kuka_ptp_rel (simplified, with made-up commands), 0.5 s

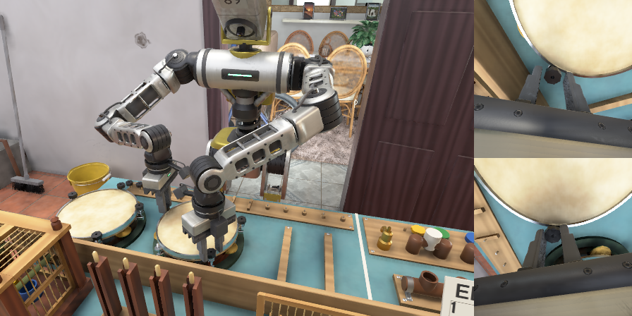R joints 51 36 -60 108 -119 103 150, 403 -144 877, 0 0 -100, 100 2 0, 22. L joints 89 7 -111 60 -80 72 107, 533 37 879, 0 0 -100, -82 58 0, 33. Torso joints 431. Base. Camera 998 214 1398, -85 -21 -48, -25 97 0

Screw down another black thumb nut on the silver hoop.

R: PTP_REL {A1 -0.03, A2 -0.01, A3 0.05, A4 -0.01, A5 -0.02, A6 0.03, A7 0.24}
R: GRIP(36.5)
L: PTP_REL {A1 -0.01, A2 0.02, A3 0.01, A4 0.03, A5 -0.02, A6 -0.01, A7 0.12}
L: GRIP(0.4)
